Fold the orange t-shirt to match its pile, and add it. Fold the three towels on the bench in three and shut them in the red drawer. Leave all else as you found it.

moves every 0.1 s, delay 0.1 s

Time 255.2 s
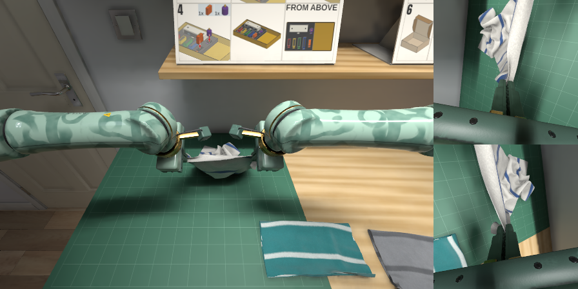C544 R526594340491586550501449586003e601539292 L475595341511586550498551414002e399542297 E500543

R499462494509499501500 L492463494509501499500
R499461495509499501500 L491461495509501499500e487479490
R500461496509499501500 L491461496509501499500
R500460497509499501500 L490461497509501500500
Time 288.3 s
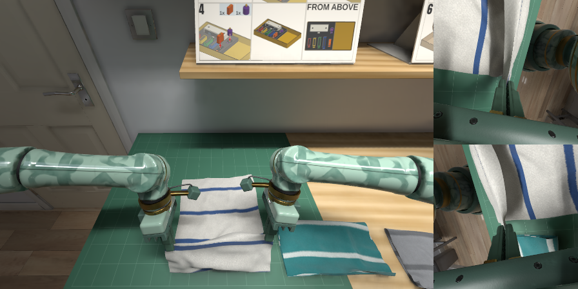C544 R532626297487593465501535594002e604561287 L470626293512593465499465406003e396555293 E500543

R499511520497498497500 L499511518497501503500
R500513519497498497500 L499512517497501504500
R500514518497499497500 L500514516497502504500
R500515517497499496500 L500516516497502503500
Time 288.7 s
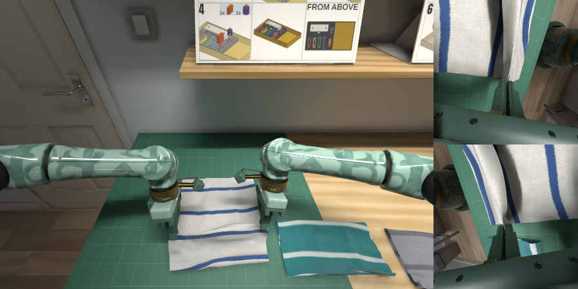C544 R531632306493591459501541591002e594563292 L470632301506591459499459409003e405558297 E500543

R499516516497499497500 L500516515497501503500
R499515513497499497500 L499515512497501503500
R500514510498499497500 L500514510498501503500
R500511508499499498500 L500511508499501502500
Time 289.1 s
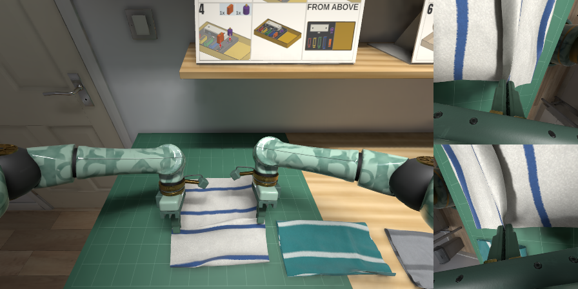C544 R531638312497589455501546589002e587566294 L470638307502589455499455411003e410561299 E500543

R500508505499499499500 L500507504499501501500
R500504502 L500503502
hold
R500499500
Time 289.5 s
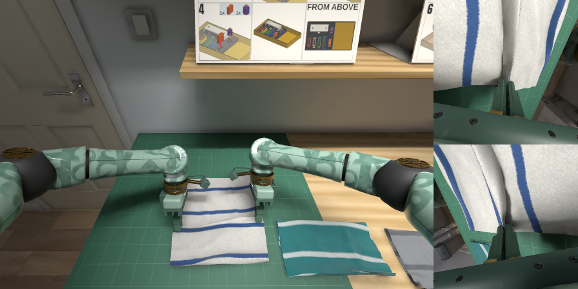C544 R531642315499588453501547588002e583568295 L470642309500588453499453412003e414563300 E500543

hold
hold
hold
R500500499500500500528 L500500499500500500528
hold
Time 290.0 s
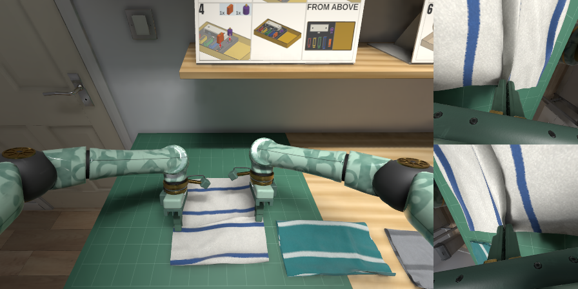C544 R531642315499588453501547588005e583568295 L470642309500588453499453412003e414563300 E500543

hold
hold
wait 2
R500496502501500500500 L500496502
R500489505502500500500 L500489505502500500500
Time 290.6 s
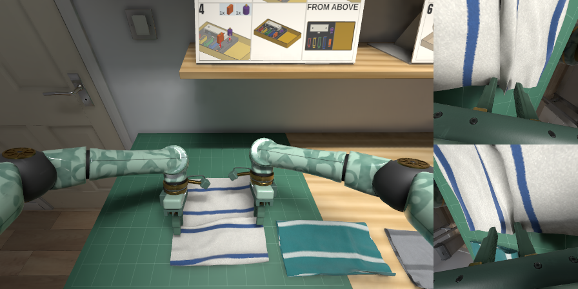C544 R531642315499588453501547588030e583568295 L470642309500588453499453412031e414563300 E500543

R500484511504499500500 L500484511505500500500
R500481518507499500500 L500481517507500501500
R500481524510498500500 L500482524509500501500
R500483530513497500500 L499484530512499500500
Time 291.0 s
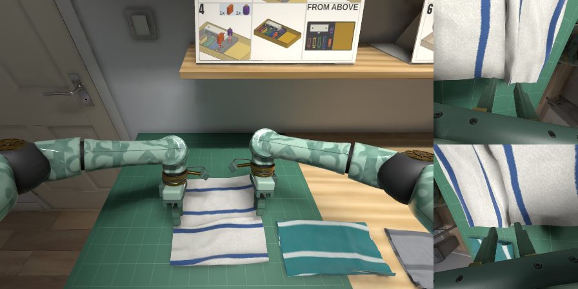C544 R531635321500592460500540592030e584564297 L470635315499592460499460408031e413559301 E500543

R500486533514497501500 L499487534514499500500
R500488536515496501500 L499489536515499500500
R500492537514496500500 L499493537514499500500
R500496536513496500500 L498496536513499500500
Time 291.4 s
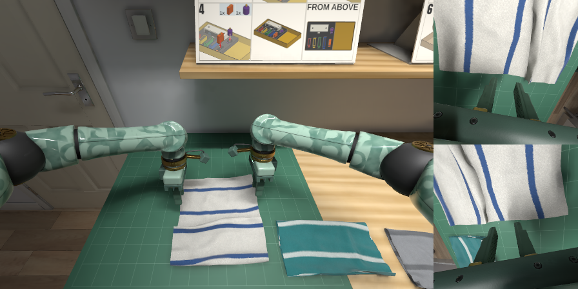C544 R532629338501598482494518598030e582560298 L469629332500598482501482402031e413554302 E500543

R500500535511496501500 L498500536511500500500
R500505533509496501500 L499505534509499500500
R500509530507496501500 L499509530507499500500e514504503
R500512527506496501500 L499511527506499500500
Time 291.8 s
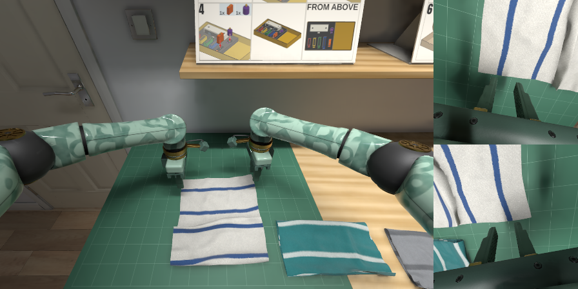C544 R532630350501600494489506599030e579561299 L469630345500600493502493400031e416555302 E500543

R500511522505496500500 L499511522505500500500
R500509516504497500500 L500510515504500500500
R500506509 L500506509
R500503503
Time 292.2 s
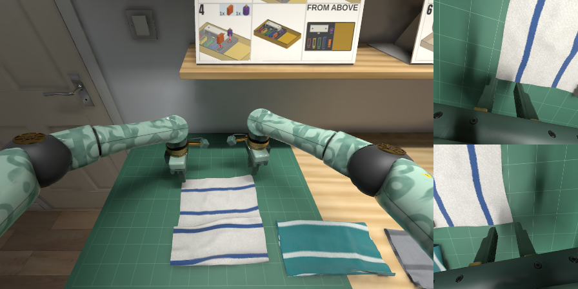C544 R532635359500600499484501599030e571563300 L469635354500600499502499400031e422558303 E500543

R500501501501500500500 L500500501
R500500500
hold
R500503499 L500503499
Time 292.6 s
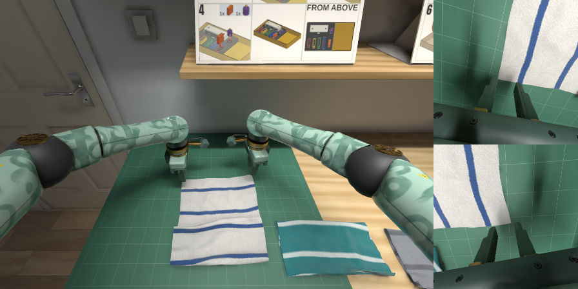C544 R532635360500600500484500599030e570564300 L469635354500600500502500400031e423558303 E500543

R500509499 L500509500
R500513498 L500513501
R500515498 L501515500
R500515498 L500514500
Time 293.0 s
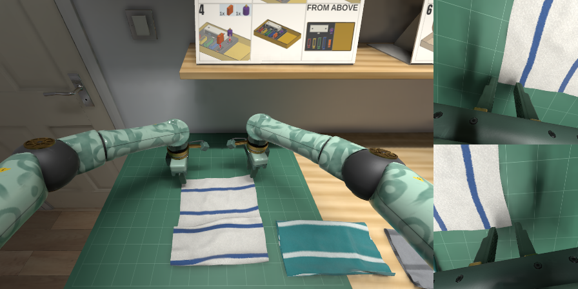C544 R532640359500600500484500599030e569566300 L469640355500600499502499400031e424560303 E500543

R499514499501500500500 L500514501
R499511499 L500511501
R500505499 L500505500
hold
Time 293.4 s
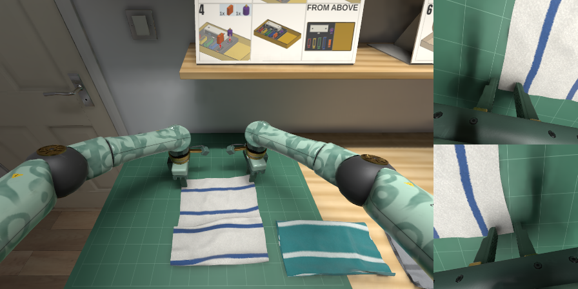C544 R532645359500600500484500599030e567569299 L469645355500600499502499400031e427564302 E500543

hold
hold
R500500500 L500500500
R500501500 L500502500
R500502499 L500503499
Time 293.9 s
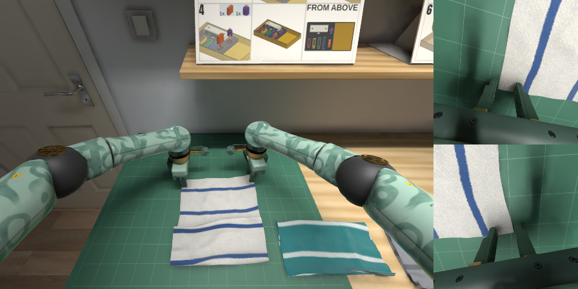C544 R532645359500600501484500599030e567569299 L469645355500600500502500400031e427564302 E500543

R500503499 L500502499
R500503500 L500503499
R500503500
hold
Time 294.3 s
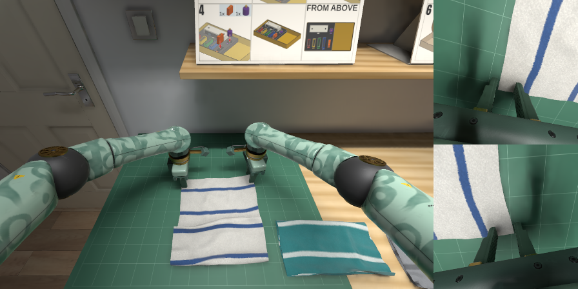C543 R532646359500600501484500599031e566569299 L469646355500600500502500400030e427565302 E500543

hold
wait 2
R500503500500500500495 L500503499500500500495
R500502500
R500502500501501501495
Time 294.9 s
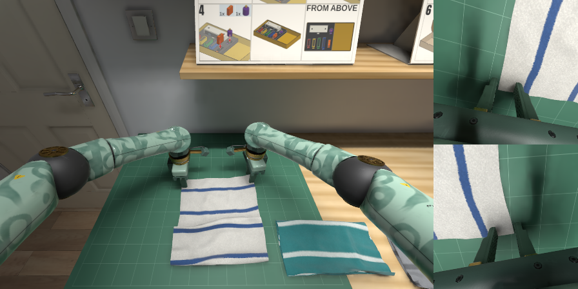C543 R532646359500600500484500599026e566569299 L469646356500600500502500400030e427565302 E500543

L500502501501500500495
R500502501500500500495
R500503501 L500503501501500500495
R500503501500500500495 L500503501500500500500
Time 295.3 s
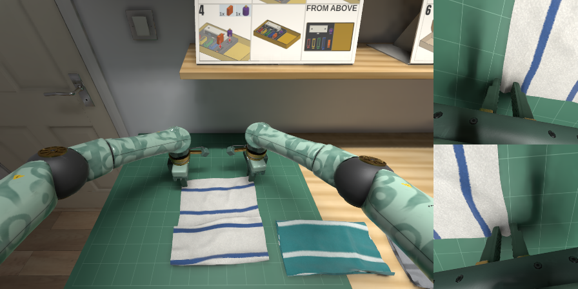C543 R532646359500600500484500599017e566570299 L469646355500600500502500400021e427565302 E500543

L500502501500500500495
R500503500501500500496
L500503502501500500497
R500503500500500500497
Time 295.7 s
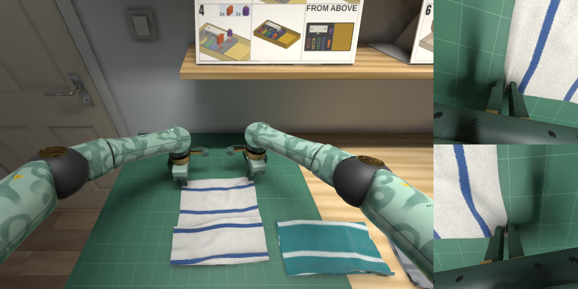C543 R532646359500600501484499599009e566570299 L469646355500600500502500400007e427565302 E500543

L499502502501500500497
R500503501500500500497
L499503501
hold
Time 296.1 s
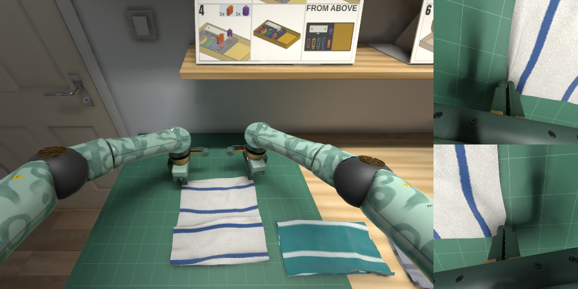C543 R532646359500600500484500599002e566570299 L469646355500600500502500400003e427565302 E500543

L499503501500500500497
hold
R500502501500500500504
L499502501500500500504
